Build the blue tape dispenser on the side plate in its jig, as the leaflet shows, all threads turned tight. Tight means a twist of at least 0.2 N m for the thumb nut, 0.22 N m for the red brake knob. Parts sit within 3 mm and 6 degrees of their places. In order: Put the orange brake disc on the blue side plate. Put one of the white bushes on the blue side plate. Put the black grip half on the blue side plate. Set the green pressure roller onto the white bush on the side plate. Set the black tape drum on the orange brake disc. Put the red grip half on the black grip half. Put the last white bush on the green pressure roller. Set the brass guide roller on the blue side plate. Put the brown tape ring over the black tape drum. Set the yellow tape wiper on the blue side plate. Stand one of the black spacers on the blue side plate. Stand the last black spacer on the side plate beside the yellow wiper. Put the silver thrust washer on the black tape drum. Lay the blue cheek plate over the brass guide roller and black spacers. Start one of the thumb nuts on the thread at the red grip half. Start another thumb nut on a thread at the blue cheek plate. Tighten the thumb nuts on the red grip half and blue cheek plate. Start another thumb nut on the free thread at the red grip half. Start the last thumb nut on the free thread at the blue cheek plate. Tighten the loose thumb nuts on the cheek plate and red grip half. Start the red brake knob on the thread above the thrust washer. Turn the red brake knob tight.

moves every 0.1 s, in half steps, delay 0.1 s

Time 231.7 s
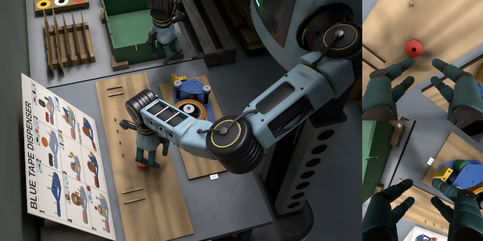C553 R483730496500600500571500429032t519476631i519524631m481523631r481477631e513664566 L477749411509600497538500592032t519524631i519476632m481477631r481523631e525665364

L478506497500454502500
L492502497500478502500
L500500498
hold
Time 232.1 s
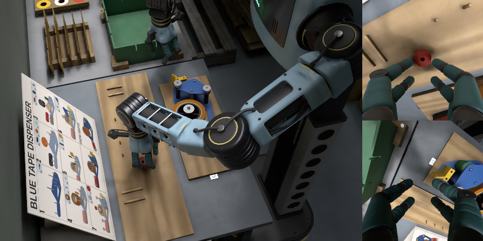C553 R482730497500600500571500430032t519476631i519524631m481523631r481477631e513663566 L473750411509600499513500599032t519524631i519476632m481477631r481523631e524666368

hold
hold
hold
R504500499 L504498499
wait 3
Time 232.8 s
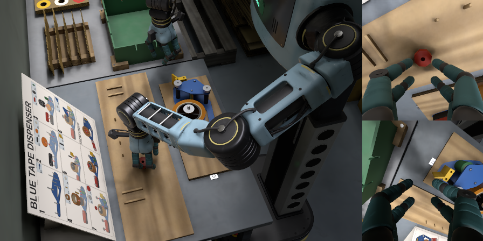C553 R482730497500600500571500430032t519476631i519524631m481523631r481477631e513663566 L473750411508600499513500599032t519524631i519476632m481477631r481523631e524666367

L504504499t500506500i500495499m500494500r500506500
L504512499t500507500i500493499m500492500r500508500
L504520499t500506500i500494500
L504524501
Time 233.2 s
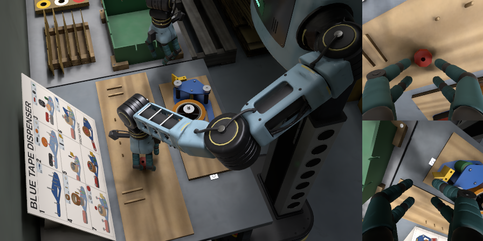C553 R482730497500600500571500430032t519476631i519524631m481523631r481477631e513664566 L473752411508600499513500599042t519529631i519471631m481471631r481529631e524667367

L502522500
L502516498
hold
hold
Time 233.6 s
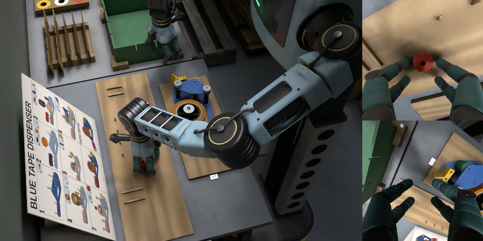C553 R482730497500600500571500430032t519476631i519524631m481523631r481477631e513664566 L473755411509600499513500599045t519531631i519469631m481469631r481531631e524668369

hold
Lt500494500i500506500m500506500r500494500
Lt500488500i500512500m500512500r500488500
Lt500488500i500513500m500512500r500488500
Lt500490500i500511500m500512500r500488500
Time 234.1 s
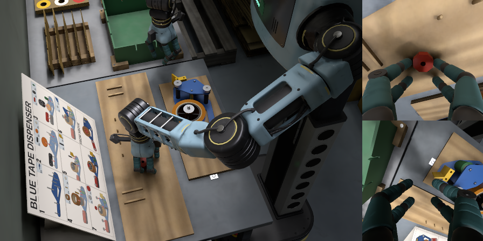C553 R482730497500600500571500430032t519476631i519524631m481523631r481477631e513664566 L473756411508600499513500599031t519523631i519476632m481476631r481524631e524668369

Lt500497498i500507497m500504498r500496498
Lt500492496i500517493m500511495r500490495
Lt500486493i500526488m500517491r500483491
Li500524490
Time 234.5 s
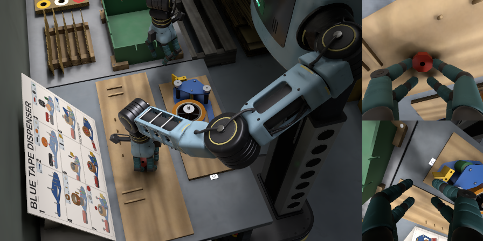C553 R482730497500600500571500430032t519476631i519524631m481523631r481477631e513664566 L473756411508600499513500599028t519522631i519478631m481487628r481514628e524668369

R502498498 Lt500482494i500525490m500511495r500488495
Lt500483495m500507498r500493498
hold
hold
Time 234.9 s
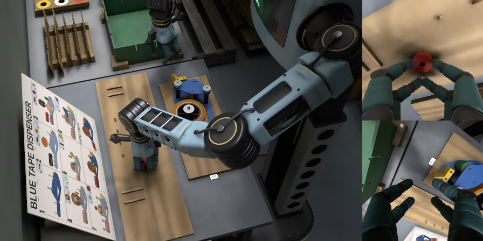C553 R482730497500600500571500430032t519476631i519524631m481523631r481477631e513664566 L473756411508600499513500599027t519521630i519478631m481494626r481506626e524668369

hold
L502490500
L504478501500494500500
L509468509500462500500
L515462519500426500500
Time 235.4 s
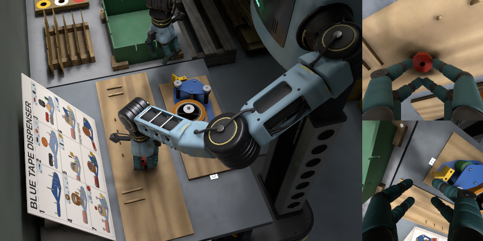C553 R482730497500600500571500430032t519476631i519524631m481523631r481477631e513664566 L473754411508600499512500599027t519521630i519478631m481494626r481506626e524668369

L521460532500400500500
L528458541502388500500
L533458548502384500500
L536458552502384500500
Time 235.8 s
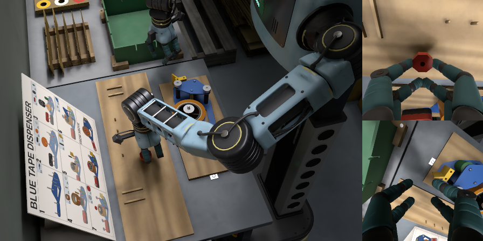C553 R482730497500600500571500430032t519476631i519524631m481523631r481477631e513664566 L476747416507600503461500592027t519521630i519478631m481494626r481506626e526667365

L540460555500384498500
L539460559500384498500
L539462561500384498500
L539462561500384498500e502514511
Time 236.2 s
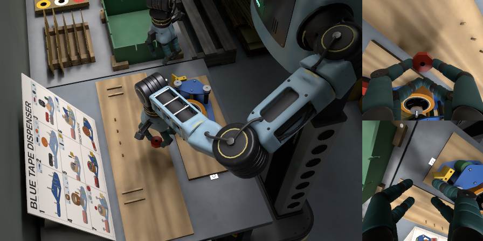C553 R482730497500600500571500430032t519476631i519524631m481523631r481477631e513664566 L482740425503600507411499546027t519521630i519478631m481494626r481506626e529669363

L539464559502384500500
L541466559502382500500
L539468559502382500500
L539470559502382498500
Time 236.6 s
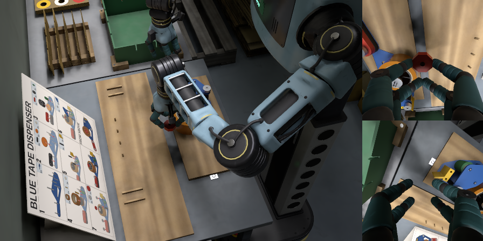C553 R482730497500600500571500430032t519476631i519524631m481523631r481477631e513664566 L489734436497600508403499477027t519521630i519478631m481494626r481506626e529672366

L536472556500384498500
L534478552500384498500
L530488543500384500500
L523498534502390500500
